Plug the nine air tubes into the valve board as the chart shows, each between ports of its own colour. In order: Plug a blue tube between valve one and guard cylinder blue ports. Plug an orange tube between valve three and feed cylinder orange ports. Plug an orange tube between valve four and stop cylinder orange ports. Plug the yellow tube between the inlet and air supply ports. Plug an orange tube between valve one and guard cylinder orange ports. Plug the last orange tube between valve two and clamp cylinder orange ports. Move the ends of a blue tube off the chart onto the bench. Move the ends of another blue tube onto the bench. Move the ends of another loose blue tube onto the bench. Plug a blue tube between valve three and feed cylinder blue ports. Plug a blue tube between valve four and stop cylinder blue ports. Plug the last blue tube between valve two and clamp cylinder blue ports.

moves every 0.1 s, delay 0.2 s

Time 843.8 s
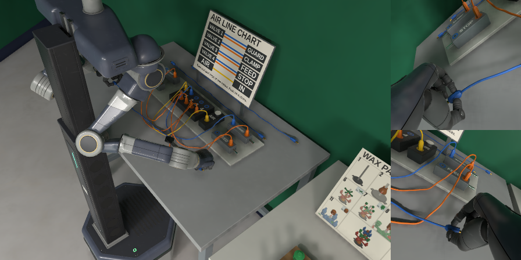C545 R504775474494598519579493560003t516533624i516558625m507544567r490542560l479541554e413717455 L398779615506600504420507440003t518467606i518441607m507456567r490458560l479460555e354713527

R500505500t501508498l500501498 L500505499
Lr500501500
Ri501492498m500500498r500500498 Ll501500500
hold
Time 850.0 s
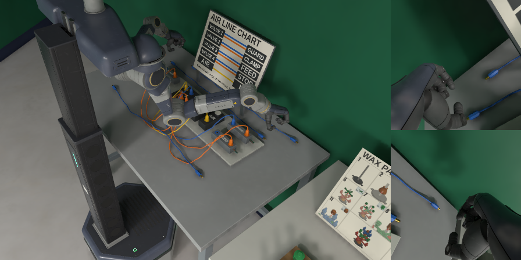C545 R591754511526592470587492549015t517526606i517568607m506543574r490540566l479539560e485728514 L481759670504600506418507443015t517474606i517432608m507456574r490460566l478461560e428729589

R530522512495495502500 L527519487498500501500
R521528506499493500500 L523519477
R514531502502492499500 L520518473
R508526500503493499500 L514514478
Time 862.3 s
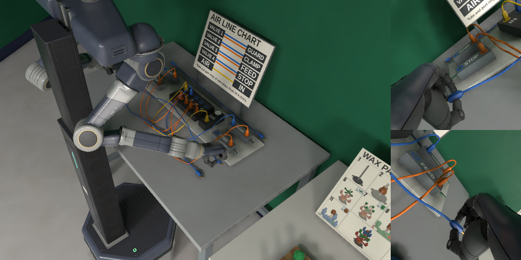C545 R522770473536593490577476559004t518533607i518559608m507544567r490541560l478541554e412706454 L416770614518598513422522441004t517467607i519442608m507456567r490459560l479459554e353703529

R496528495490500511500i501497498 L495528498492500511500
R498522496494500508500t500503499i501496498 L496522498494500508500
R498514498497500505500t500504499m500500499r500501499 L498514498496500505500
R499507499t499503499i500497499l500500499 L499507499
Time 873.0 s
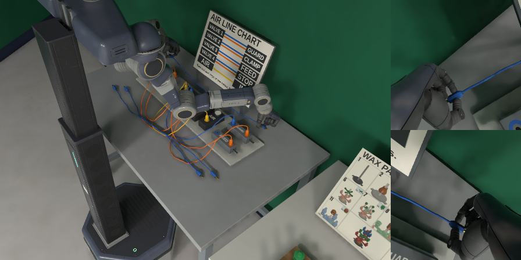C545 R575770527484598488580520556003t518535606i518560607m507545563r490543556l478542551e488721507 L469770668494600496419493442003t517467606i518441608m507456566r490458559l479460554e423723585

hold
hold
hold
R499499499501500500500 L499499499
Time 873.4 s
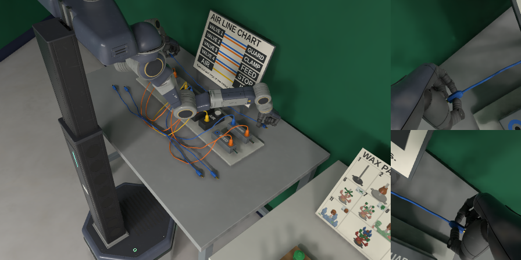C545 R575769527483598488580521556003t518535606i518560608m507545563r490543556l478542551e488720507 L469770668494600496419493442003t517467606i518441608m507456569r490459562l478461556e423723586

R498494499502500498500 L498494499501500498500
R496488497504500496500 L497488497502500496500
R494480496508499493500 L495479495504500492500
R492472495511499490500t500504498e481509494 L493472494505499489500
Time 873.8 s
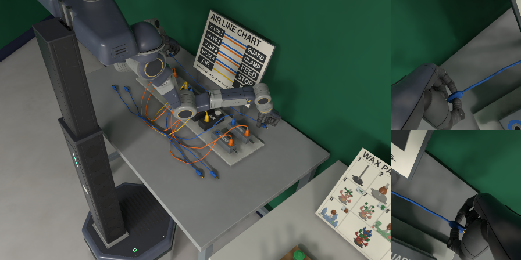C545 R575767527485598490580518557003t518535606i518560608m507545563r490543556l478542551e486722506 L469768668496600497418495442003t517467606i518441608m507456569r490459562l478461556e422724584

R491468494513499488500 L492468493506499488500
R491467494513499487500 L492467493506500487500
R492466494513498487500i501496498 L492467493506500487500
R491467494514498487500 L492467493506500487500
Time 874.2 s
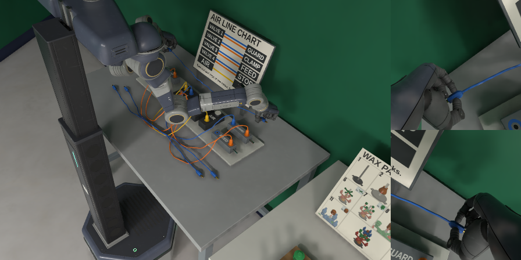C545 R573757526499600504581498559003t518535606i518560608m507545563r490543556l478542551e479725503 L467758666510599504419510442003t517467606i518441608m507456569r490459562l478461556e417726580

R488471491514499488500 L489470491506500487500
R483476486514499489500 L483475487506500487500
R473483479513498489500 L473483478506501486500
R464490471513497490500 L464491471505503485500
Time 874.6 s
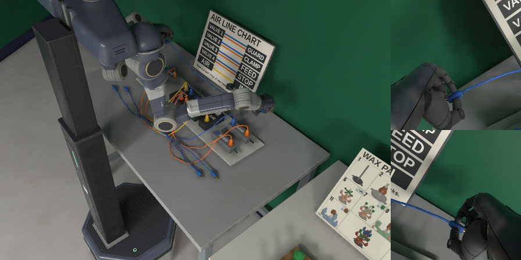C545 R568741523521594526575467557003t518535606i519560608m507545563r490543556l478542551e466729494 L463742663532594514424534444003t517467606i518441608m507456569r490459562l478461556e407730572

R458496466514497491500 L457496467505503485500
R457499465513498492500 L455498466505503486500e444490458
R458503466510498493500 L457503468504502489500e451484459
R462509468506498496500 L461509471503501493500e464482463
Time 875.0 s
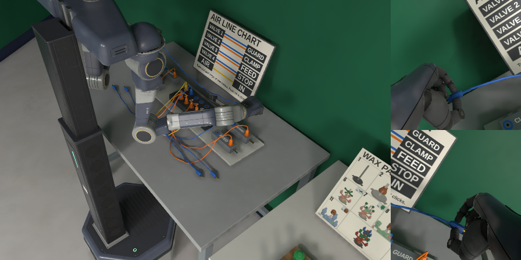C545 R553737512534583545566445551003t518535606i519560608m507545563r490543556l478542551e443729478 L448737650552583520432554450003t517467606i518441608m507456569r490459562l478461556e383728555

R468520474500500501500 L468520475500500501500
R474530479493502505500 L474529479497499508500
R477535482487503508500 L477535482495497514500
R478537484485503509500 L478538483494497517500
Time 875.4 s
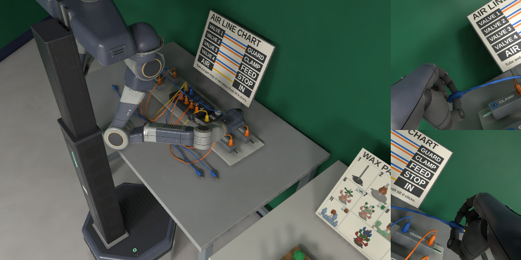C545 R537742499537580548564441549003t518535606i519560608m507545563r490543556l478542551e427722470 L432743639556580522435559452003t517467606i518441608m507456569r490459562l478461556e370721542

R479538483484503510500 L479537483494497518500
R480538483484503510500 L480538484494497518500
R483537486485503510500 L483537487494497517500
R486536488486502511500 L485536489493498516500
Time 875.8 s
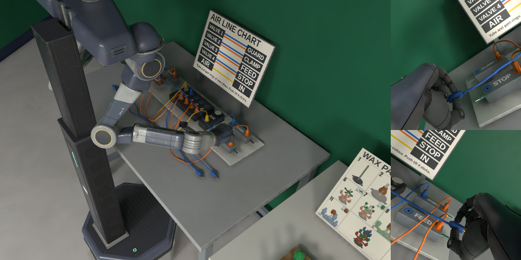C545 R528757492528591530572460556003t518535606i519560608m507545563r490543556l478542551e421718467 L423758632536592518426540446003t517467606i518441608m507456569r490459562l478461556e366717537

R491534491487501512500 L489534492491499515500
R494531494489500513500 L493531496491500514500
R496526497492500510500 L496526498492500511500
R498520498494500507500 L497521498494500507500
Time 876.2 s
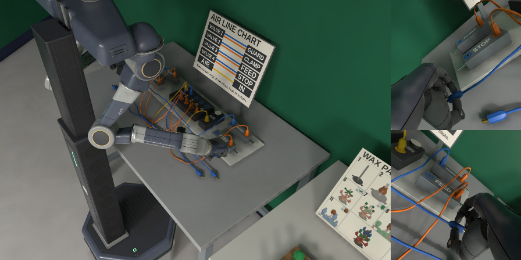C545 R521776486509599507579488560003t518535606i519560608m507545563r490543556l478542551e422718466 L414776626509599507420511440003t517467606i518441608m507456569r490459562l478461556e365717539

R499513499 L498513499
R499506499499500501500 L499505499500500501500
L499502499
hold
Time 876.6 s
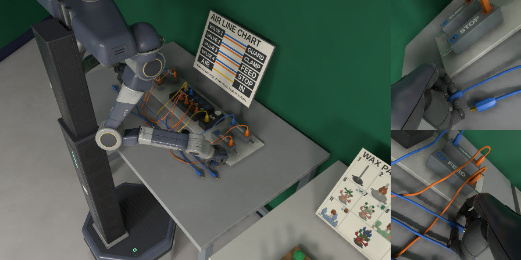C545 R519783485500600500580500560003t518535606i519560608m507545563r490543556l478542551e425720467 L413784626500600500420500440003t517467606i518441608m507456569r490459562l478461556e367719541

R500500500
Lt500499500i501503498r500500499
hold
hold
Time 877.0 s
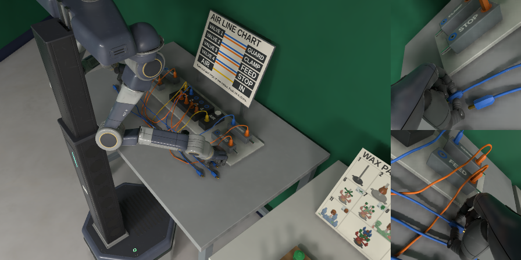C545 R519784485500600500580500560003t518535606i519560608m507545563r490543556l478542551e425720467 L413784626500600500420500440003t517467606i518441608m507456569r490459562l478461556e367719541

Rt500502500i500498499 Lt500499500i500501500
Rt500500501i500499500 Li500500501r500500501
Rt500498500i500502500 Lt500501499i499498500
Rt500497500i500503500 Lt500503501i499497500
